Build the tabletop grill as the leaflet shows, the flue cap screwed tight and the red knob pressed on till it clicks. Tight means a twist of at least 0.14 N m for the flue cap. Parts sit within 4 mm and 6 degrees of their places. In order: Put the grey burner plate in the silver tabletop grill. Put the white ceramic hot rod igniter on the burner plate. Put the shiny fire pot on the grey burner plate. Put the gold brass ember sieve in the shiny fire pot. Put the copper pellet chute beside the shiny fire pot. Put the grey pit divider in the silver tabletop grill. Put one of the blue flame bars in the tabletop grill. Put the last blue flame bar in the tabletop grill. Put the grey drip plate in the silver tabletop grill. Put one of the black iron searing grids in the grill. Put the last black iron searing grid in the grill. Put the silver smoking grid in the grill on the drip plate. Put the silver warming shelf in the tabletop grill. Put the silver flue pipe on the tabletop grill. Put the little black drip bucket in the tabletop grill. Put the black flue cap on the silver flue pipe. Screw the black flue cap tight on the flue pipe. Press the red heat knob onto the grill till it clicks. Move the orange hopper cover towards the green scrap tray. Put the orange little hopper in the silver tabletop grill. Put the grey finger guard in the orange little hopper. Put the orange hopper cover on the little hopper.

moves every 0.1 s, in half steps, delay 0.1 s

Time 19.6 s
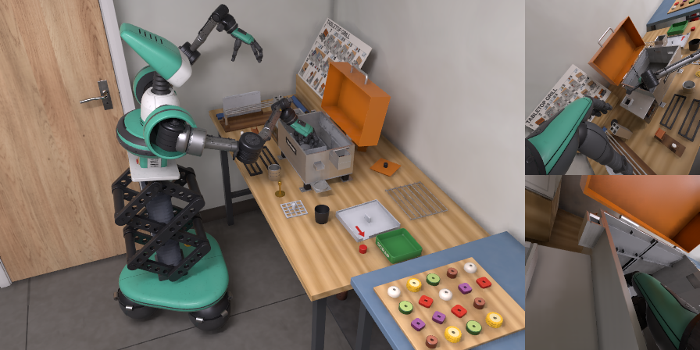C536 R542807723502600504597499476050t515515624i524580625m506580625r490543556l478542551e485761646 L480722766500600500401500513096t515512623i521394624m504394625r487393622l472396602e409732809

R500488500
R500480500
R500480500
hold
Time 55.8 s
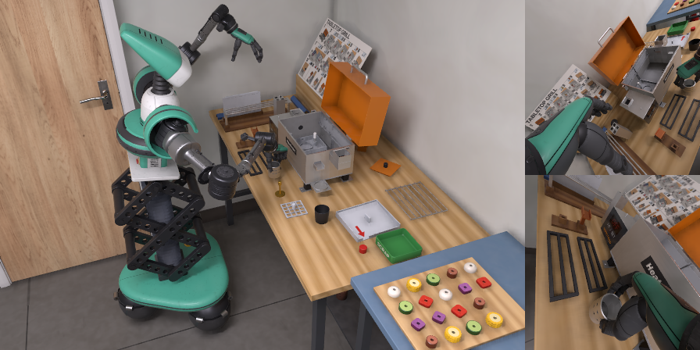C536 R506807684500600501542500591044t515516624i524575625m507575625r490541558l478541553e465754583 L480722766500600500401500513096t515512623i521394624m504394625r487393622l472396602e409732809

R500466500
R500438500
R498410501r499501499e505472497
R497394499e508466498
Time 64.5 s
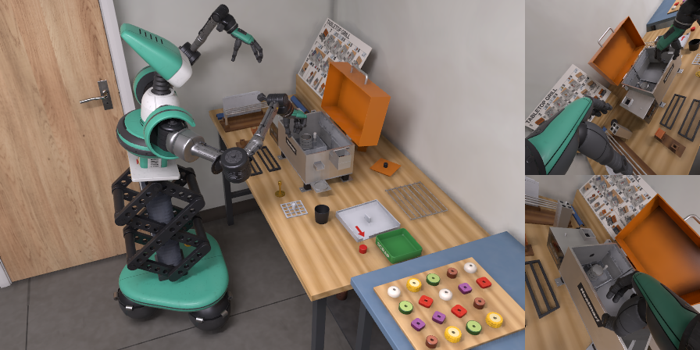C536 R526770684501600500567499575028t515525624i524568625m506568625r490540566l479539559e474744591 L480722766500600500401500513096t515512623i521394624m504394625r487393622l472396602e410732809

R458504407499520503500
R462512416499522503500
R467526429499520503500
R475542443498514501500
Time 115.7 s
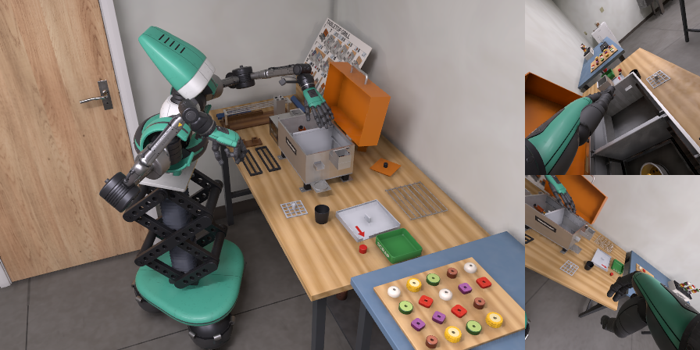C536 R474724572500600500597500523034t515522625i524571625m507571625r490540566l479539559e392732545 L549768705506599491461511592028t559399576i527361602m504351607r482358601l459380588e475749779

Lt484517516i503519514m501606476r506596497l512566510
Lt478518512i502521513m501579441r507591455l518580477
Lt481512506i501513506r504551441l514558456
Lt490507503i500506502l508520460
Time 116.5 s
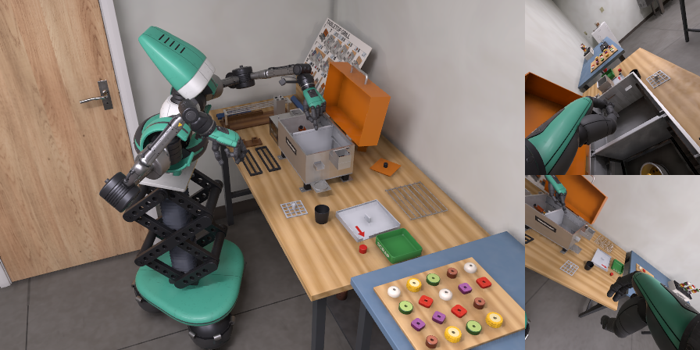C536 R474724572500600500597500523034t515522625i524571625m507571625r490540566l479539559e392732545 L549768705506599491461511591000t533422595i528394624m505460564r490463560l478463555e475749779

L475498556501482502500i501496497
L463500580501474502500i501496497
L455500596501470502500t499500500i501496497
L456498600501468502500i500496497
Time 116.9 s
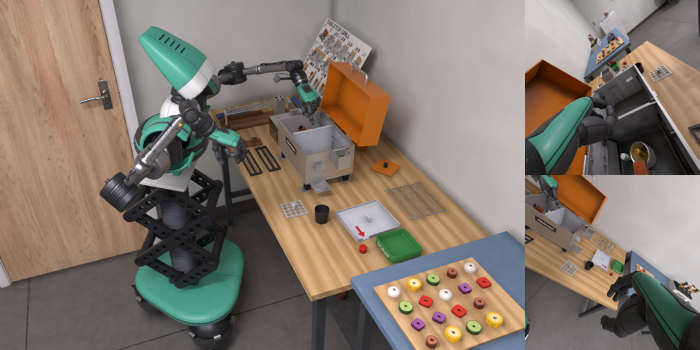C536 R474724572500600500597500523034t515522625i524571625m507571625r490540566l479539559e392732545 L543768718506600492448510585000t533422594i528394624m505460564r490462558l478462554e466747786

L456498600502468504500i500496497
L456498598502468504500
L456498598504468503500i501496497
L457500599504468503500i501496497
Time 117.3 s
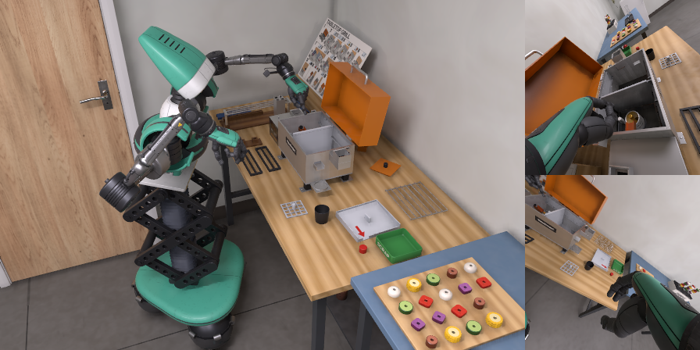C536 R474724572500600500597500523034t515522625i524571625m507571625r490540566l479539559e392732545 L533767741506600496428508569000t532422594i528394624m505460564r490462558l478462554e439735796

L460502600502470504500i501496497e412456504
L465506600502470504500i501496497
L472512601501470502500i500496497
L479520602501472502500i500496497
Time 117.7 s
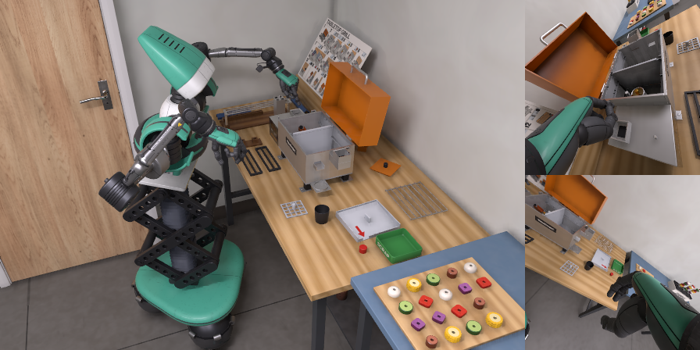C536 R474724572500600500597500523034t515522625i524571625m507571625r490540566l479539559e392732545 L526768759505600498416506554000t532422594i528394624m505460564r490462558l478462554e425728797

L487526600501474502500i500496497
L494530600502476504500i501496497
L499534602502476504500i501496497
L499538602501476502500i501496497
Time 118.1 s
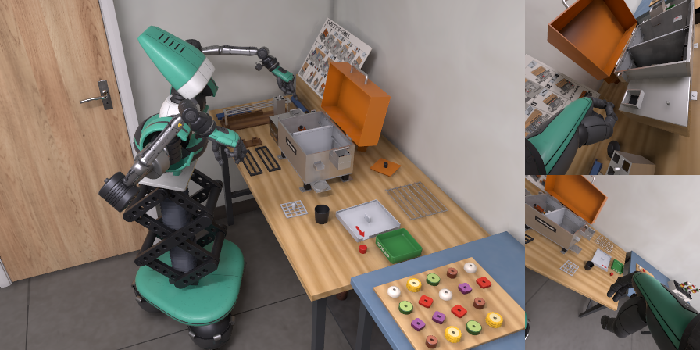C536 R474724572500600500597500523034t515522625i524571625m507571625r490540566l479539559e392732545 L524775783504600499406504535000t532422594i528394624m505460564r490462558l478462554e416724795

L501538601501476502500i501496497
L501538601501476502500i500496498
L501538601501476502500
L502538603501476502500
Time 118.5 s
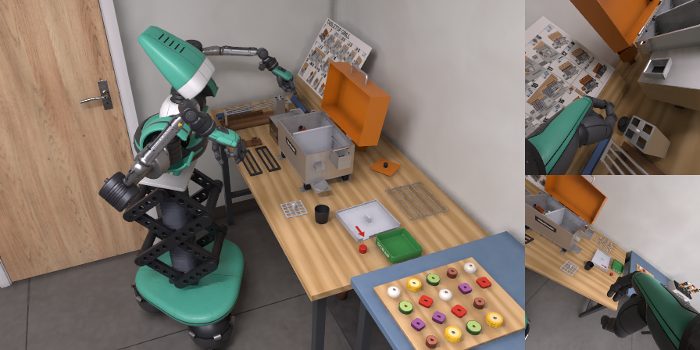C536 R474724572500600500597500523034t515522625i524571625m507571625r490540566l479539559e392732545 L524783804503600499402503518000t532422594i528394624m505460564r490462558l478462554e418725795

L504536602501476502500
L503536600503476501500
L502538598503476501500
L502542594502476504500
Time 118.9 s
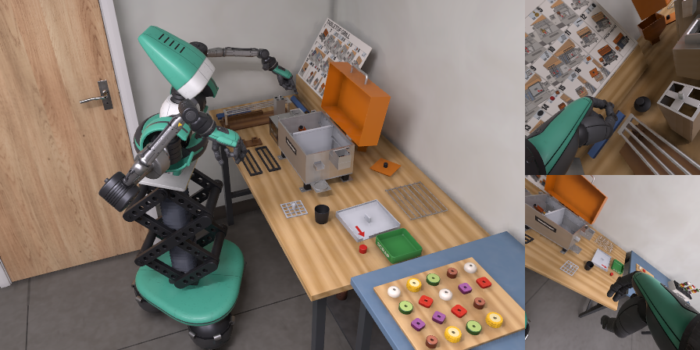C536 R474724572500600500597500523034t515522625i524571625m507571625r490540566l479539559e392732545 L524790823502600499400502503000t532422594i528394624m505460564r490462558l478462554e422727796

L502548585501478502500
L502558573503482501500
L501560554503488501500
L502554530
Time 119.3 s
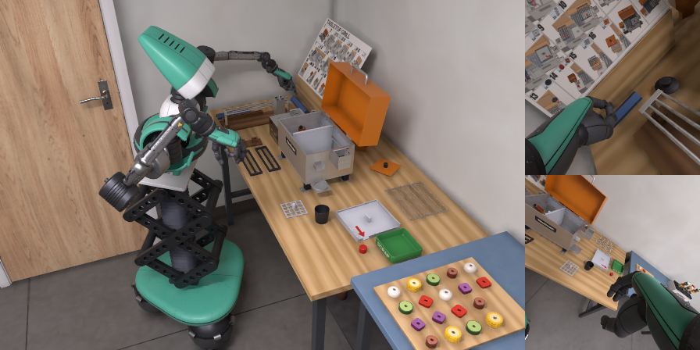C536 R474724572500600500597500523034t515522625i524571625m507571625r490540566l479539559e392732545 L524803841500600499401500488000t532422594i528394624m505460564r490462558l478462554e432734797

L502538512
L501518502
hold
hold
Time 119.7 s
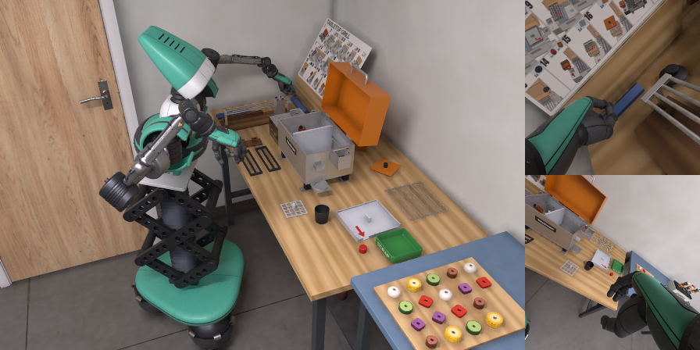C536 R474724572500600500597500523034t515522625i524571625m507571625r490540566l479539559e392732545 L525808843500600500401500488000t532422594i528394624m505460564r490462558l478462554e434736797

hold
hold
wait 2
L510504502507496496500
L520508503514492493500
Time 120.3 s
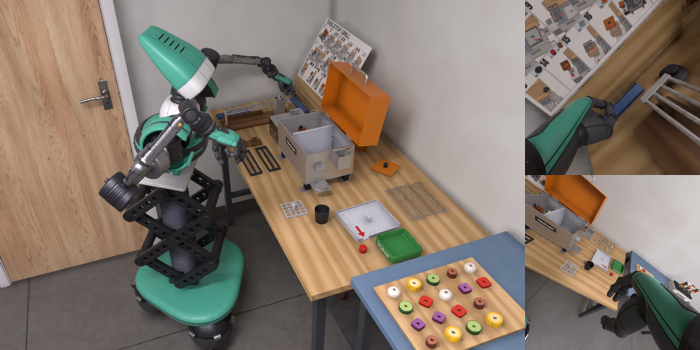C536 R474724572500600500597500523034t515522625i524571625m507571625r490540566l479539559e392732545 L525808843500600500401500487000t532422594i528394624m505460564r490462558l478462554e434736797

L532514501521488489500
L541518501527486486500
L540522499526488484500
L533526498522490486500
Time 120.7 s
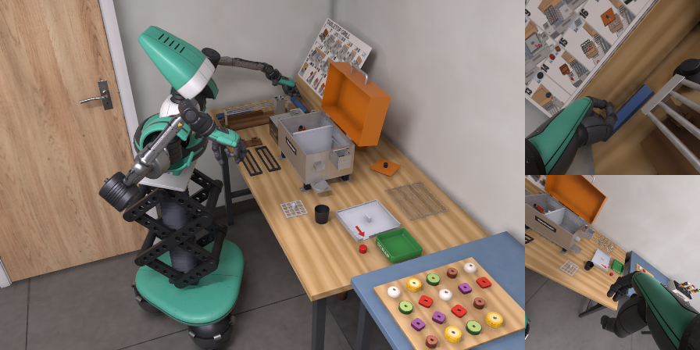C536 R474724572500600500597500523034t515522625i524571625m507571625r490540566l479539559e392732545 L533812844509598518403513479000t532422594i528394624m505460564r490462558l478462554e435736797

L520528496
L508530498505500497500
L501532502502500499500
L497530499
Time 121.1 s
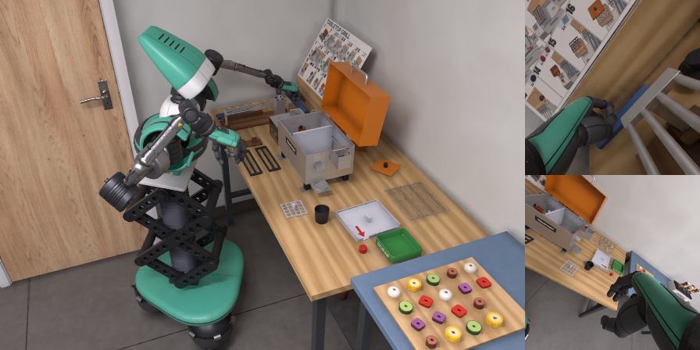C536 R474724572500600500597500523034t515522625i524571625m507571625r490540566l479539559e392732545 L536817844512596524404517478000t532422594i528394624m505460564r490462558l478462554e437737797

L486518496
L476506492
L469500492i501497497
L468500490i501497497
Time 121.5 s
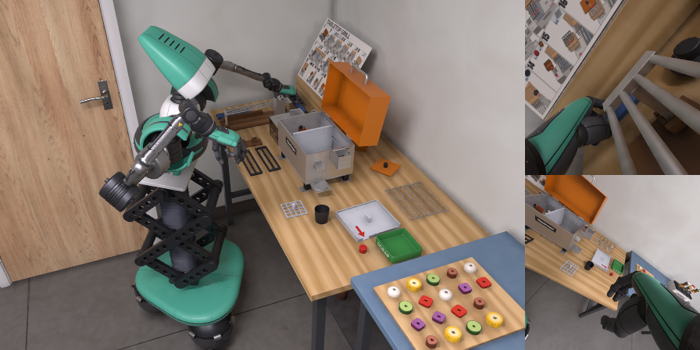C536 R474724572500600500597500523034t515522625i524571625m507571625r490540566l479539559e392732545 L532820843512596524404518477000t532422594i528392623m505460564r490462558l478462554e436736797

L469498489i501498497
L474492489i501498498
L485478492
L494462497i500499499
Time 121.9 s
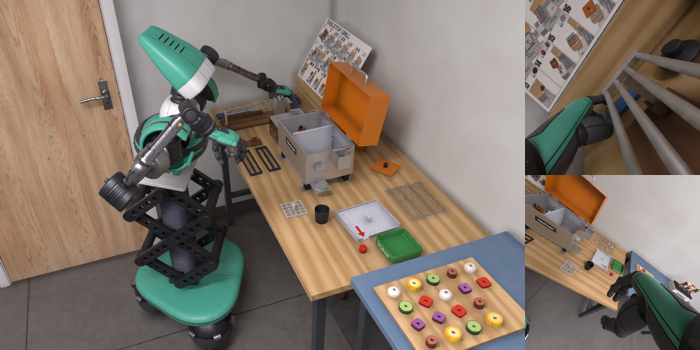C536 R474724572500600500597500523034t515522625i524571625m507571625r490540566l479539559e392732545 L527819841512596524404518477000t532422594i529389620m505460564r490462558l478462554e432733797

L500454500493498504500i500501501
L504452503486498507500
L507452501477496512500
L509452500471496513500
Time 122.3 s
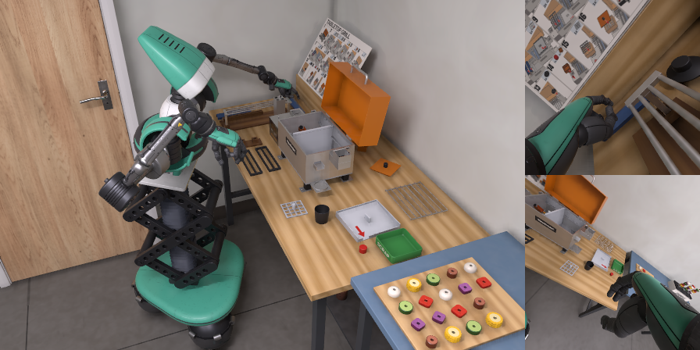C536 R474724572500600500597500523034t515522625i524571625m507571625r490540566l479539559e392732545 L527809841507599516404511474000t532422594i529390621m505460564r490462558l478462554e430730797

L508462498473498512500
L505472497478498509500
L502484499
hold
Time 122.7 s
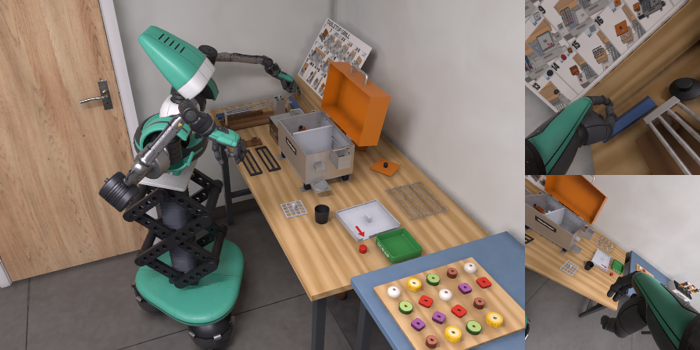C536 R474724572500600500597500523034t515522625i524571625m507571625r490540566l479539559e392732545 L528803840500600500404500472000t532422594i529390621m505460564r490462558l478462554e432732797

hold
L500500500500500500500
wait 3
L503510501507502496500
L505522502514502493500
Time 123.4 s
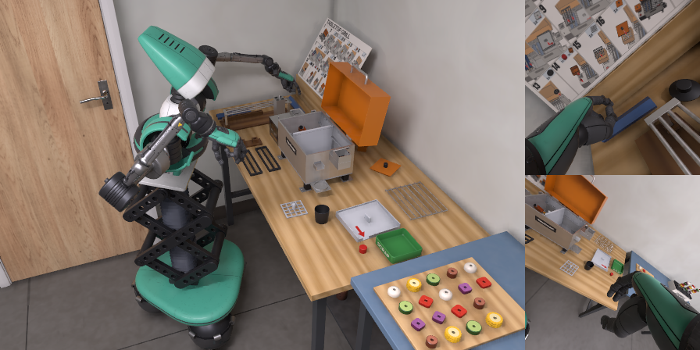C536 R474724572500600500597500523034t515522625i524571625m507571625r490540566l479539559e392732545 L528803840500600500404500472000t532422594i529390621m505460564r490462558l478462554e432732797

L507536505524504490500
L509544509529504487500
L510546506527506486500
L507544501519504490500
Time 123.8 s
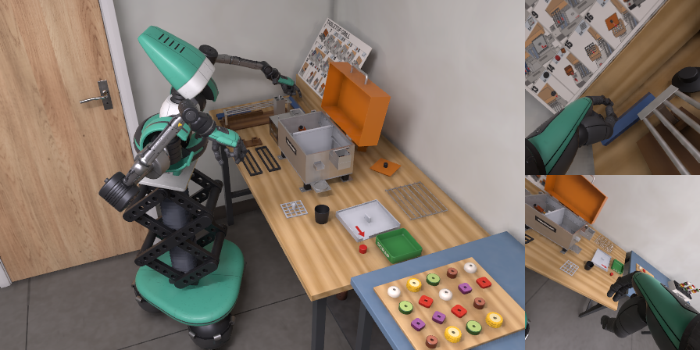C536 R474724572500600500597500523034t515522625i524571625m507571625r490540566l479539559e392732545 L530810842508598518404513476000t532422594i529390621m505460564r490462558l478462554e432732797

L503540501
L500536500504502498500
L501528502
L498522501
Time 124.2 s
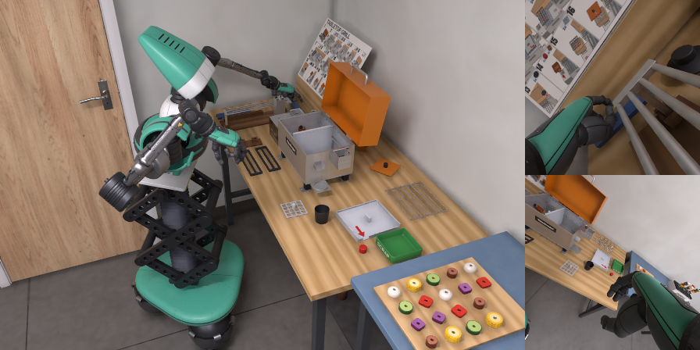C536 R474724572500600500597500523034t515522625i524571625m507571625r490540566l479539559e392732545 L531819842512596524404517478000t532422594i529390621m505460564r490462558l478462554e435735797

L492510497
L484504495
L481498494
L481498494
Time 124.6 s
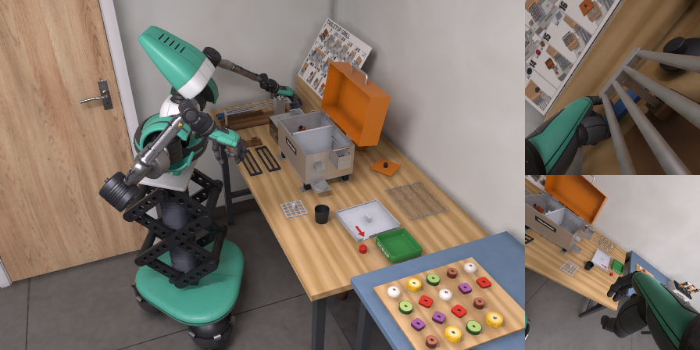C536 R474724572500600500597500523034t515522625i524571625m507571625r490540566l479539559e392732545 L529821842512596524404518478000t532422594i529390621m505460564r490462558l478462554e434733797

L488500495
Li499501501
L500492500
L502482499
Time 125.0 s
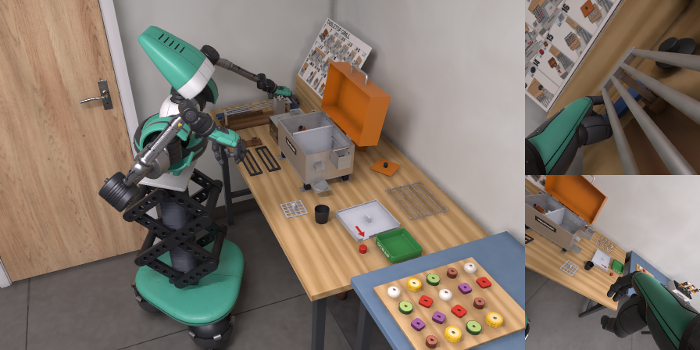C536 R474724572500600500597500523034t515522625i524571625m507571625r490540566l479539559e392732545 L527821841512596524404518478000t532422594i529389621m505460564r490462558l478462554e433732797

L503470501
L505460502498498501500
L510456502491496505500
L517456498484494508500
